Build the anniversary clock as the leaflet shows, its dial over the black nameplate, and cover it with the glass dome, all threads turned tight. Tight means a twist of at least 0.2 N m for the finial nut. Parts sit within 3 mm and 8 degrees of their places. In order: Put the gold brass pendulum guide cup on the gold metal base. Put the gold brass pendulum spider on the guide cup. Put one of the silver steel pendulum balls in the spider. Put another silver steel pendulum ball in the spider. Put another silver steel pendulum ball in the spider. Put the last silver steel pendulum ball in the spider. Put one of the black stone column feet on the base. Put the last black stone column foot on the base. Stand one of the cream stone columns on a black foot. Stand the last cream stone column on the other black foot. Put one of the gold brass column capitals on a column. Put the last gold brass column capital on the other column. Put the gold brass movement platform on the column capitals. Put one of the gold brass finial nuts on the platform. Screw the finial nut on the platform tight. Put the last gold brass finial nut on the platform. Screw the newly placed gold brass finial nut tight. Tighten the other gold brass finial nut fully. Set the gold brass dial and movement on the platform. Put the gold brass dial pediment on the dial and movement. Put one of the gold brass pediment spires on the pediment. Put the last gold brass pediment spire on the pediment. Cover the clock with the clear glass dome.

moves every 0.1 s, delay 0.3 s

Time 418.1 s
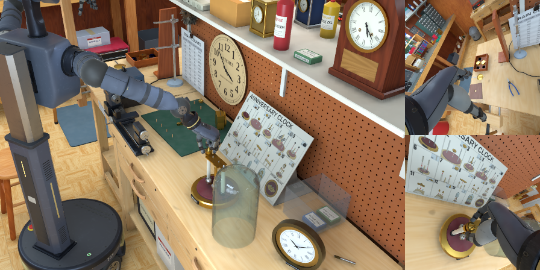C533 R507738585500600500600500503016t515525625i515568625m507544565r490541558l478541552e413652572 L355668798500600500452500412096t515512623i521394624m504394625r487393622l472396602e270656778

R500500500500468500500m500500502r500500502l500500502
R500500501500462500500m500500502r500500502
R500500501500459500500
R500500501500457500500m500500502l500500502
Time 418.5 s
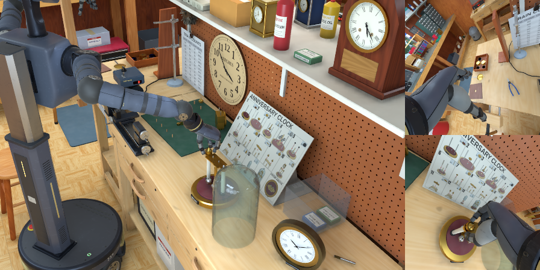C533 R507738585499600500594501534017t515525625i515569626m506545570r490540564l478539557e409666568 L355668798500600500452500412096t515512623i521394624m504394625r487393622l472396602e270656778

R500500500500456500500
R499500500500457500500m500499501
R499500500499457500500m500499501l501500500
R499500500499457500500
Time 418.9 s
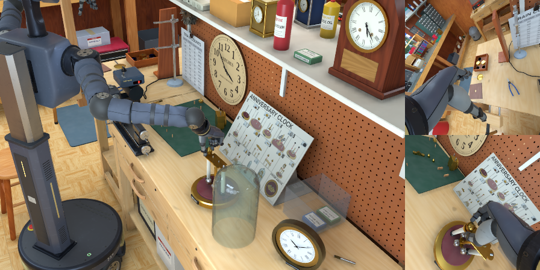C533 R507738586500600500549500587017t515525625i515569626m506545573r490540566l478539559e420684571 L355668798500600500452500412096t515512623i521394624m504394625r487393622l472396602e270656778

R500500500499468501500
R500500500499485501500m500500501
R499500499
Rt500502500i500499500
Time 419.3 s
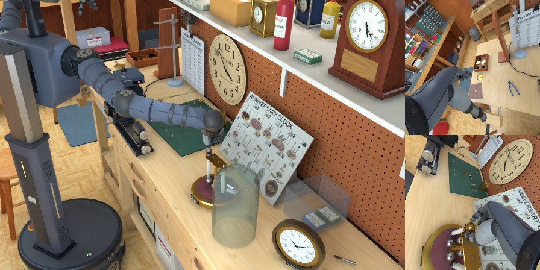C533 R507738586501600501492499600016t515525625i515569626m506544574r490540566l479539559e438684582 L355668798500600500452500412096t515512623i521394624m504394625r487393622l472396602e270656778

Rt500506500i500495500
hold
Rt500505500i500494500
Rt500500499i500494500
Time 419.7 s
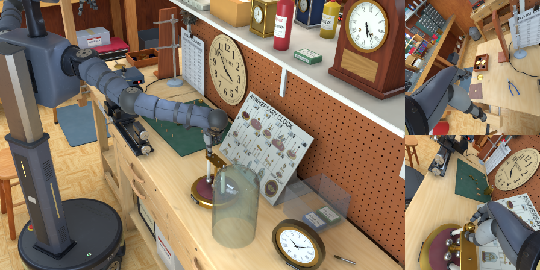C533 R506738586500600501489499599015t515525625i515568626m506544574r490540566l479539559e439684583 L354668797500600500452500412096t515512623i521394624m504394625r487393622l472396602e270656778

Rt500504499i500496499
Rt500510497i501492497m500500498r500500498l500500499
Rt501515496i502489496m500500497r500500497l500500497
Rt501516496i502488496
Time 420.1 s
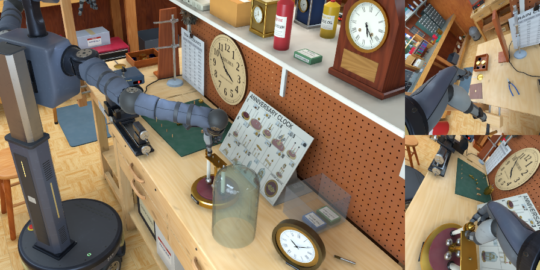C533 R506738586500600500489500599011t515527625i515563626m506544574r490540566l479539559e439684583 L355668798500600500452500412096t515512623i521394624m504394625r487393622l472396602e270656778

R500500500500514500500t501515496m500500497r500500497
R500500500499536500500m500500497r500500497l501501498
R500500499499550500500t501514496m500500497l501501498e447499467
R500500499500554499500m500500497r500500497l501501498
R500500499501551499500m500500497l500500498
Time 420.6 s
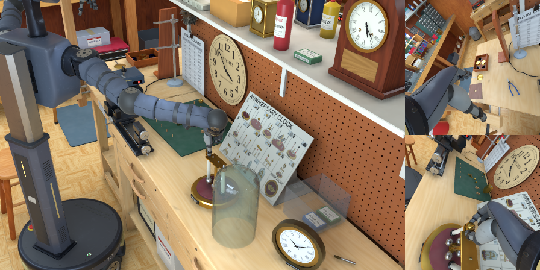C533 R507738586500600500498500600010t515529624i516562625m507544571r490540563l479540557e436684581 L355668798500600500452500412096t515512623i521394624m504394625r487393622l472396602e270656778

R500500499501547499500m500500497r500501497l500500498
R500500500500544499500e475464492
R500500500500537499500m500500497r500501498l500501498
R500500499500530499500
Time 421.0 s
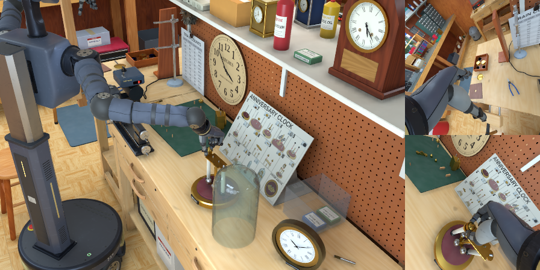C533 R507738586499600500568501574009t514529624i515563625m507544568r490540560l479541554e415682569 L354668798500600500452500412096t515512623i521394624m504394625r487393622l472396602e270656778

R501499499500528500500
R500500500500523500500t503513496m500501498r499501499e513455515
R500500500501512499500
hold
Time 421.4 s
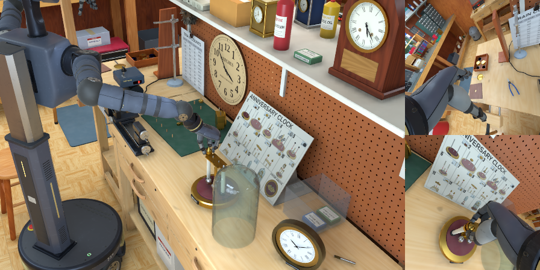C533 R507738585500600499598500520009t514529624i515563625m507544564r490541557l478541552e410659569 L355668798500600500452500412096t515512623i521394624m504394625r487393622l472396602e270656778

R500499499500501500500
hold
R500500500
hold
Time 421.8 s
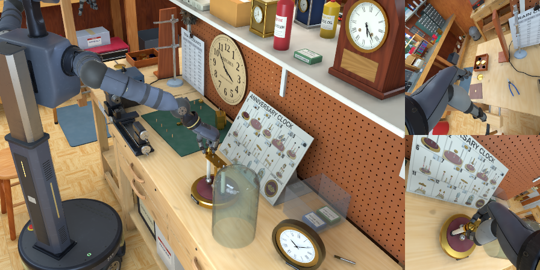C533 R507738585501600500600499505010t515529624i515563625m507545562r490542556l478541551e412653572 L355668798500600500452500412096t515512623i521394624m504394625r487393622l472396602e270656778

Rt501508498i501493498
Rt500501500i500499500
Rt500499500i500501500
Rt500498500i500502500
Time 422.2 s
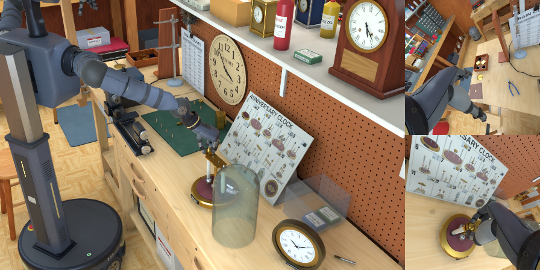C533 R507738585500600500600500504010t515529624i515563625m507545562r490542556l478541551e412653572 L355668798500600500452500412096t515512623i521394624m504394625r487393622l472396602e270656778

Rt500497500i500503500
hold
Rt500499500i500502500m500500501r500500501l500500501
Rm500499505r500499504
Ri500501500m500498507l501498505
Rm500499508r500499507l500499504
Rt500505500i500495500m499500508r500499507l501498506
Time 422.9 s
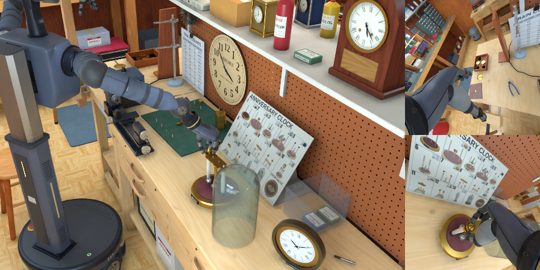C533 R507738585500600500600500504016t515525624i515567625m507545564r490541558l478542552e413653572 L355668798500600500452500412096t515512623i521394624m504394625r487393622l472396602e270656778

hold
Ri500495500
Rt501500500i500498500m500500501l500500501
Rt501505499i501494499m500500499r500500499
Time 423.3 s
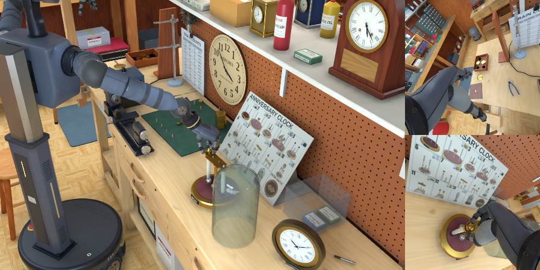C533 R507738585500600500600500504012t515527624i515566626m506543573r490540565l479539558e413653572 L355668798500600500452500412096t515512623i521394624m504394625r487393622l472396602e270656778

Rt501510498i501489497m500500497r500500497l500501498
Rt501514496i502486495
Rm500500497r500500497l501501497
Rt501514496i502486496m500500497r500500497l501501498
Rm500500497l501501498
Rm500500497r500500497l500500498
hold
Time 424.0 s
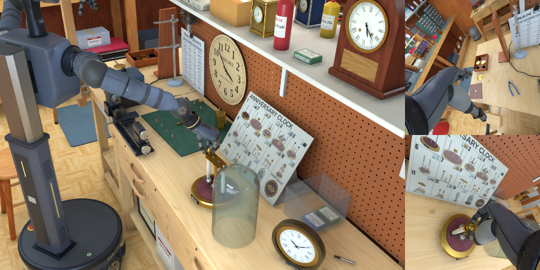C533 R507738585500600500600500504009t515529624i516563625m506544571r490540563l479540557e413653572 L355668798500600500452500412096t515512623i521394624m504394625r487393622l472396602e270656778

Rm500500497r500501497l500500498
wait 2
Rt500508498i501492498m500500499r500500499l500500499
Rt500501500i500499500m500500501r500500501l500500501
Rt500499500i500501500
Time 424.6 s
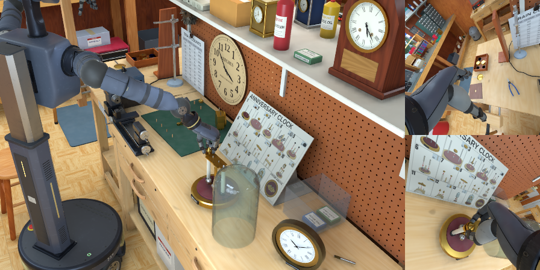C533 R507738585500600500600500504009t515529624i515563626m506544566r490541559l478541553e413653572 L355668798500600500452500412096t515512623i521394624m504394625r487393622l472396602e270656778

Rt500497500i500502500r500500501
Rt500496500i500503500
Ri500503500
Rt500499500
Ri499503500
hold
Ri499502499
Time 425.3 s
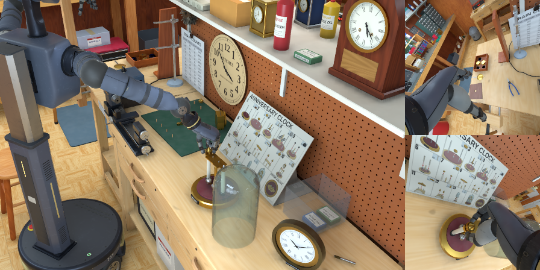C533 R507738585500600500600500504016t515524624i515567626m506544567r490541559l478541554e412653572 L355668798500600500452500412096t515512623i521394624m504394625r487393622l472396602e270656778

Ri500500499
Ri500501500m500500502r500500501l500499501
Rt500505500i500495500m500499507r500500507l501498506
Ri500496500
Rt500505500i500494500m500500505r500500505
Rt501500500i501495500
Ri501495500
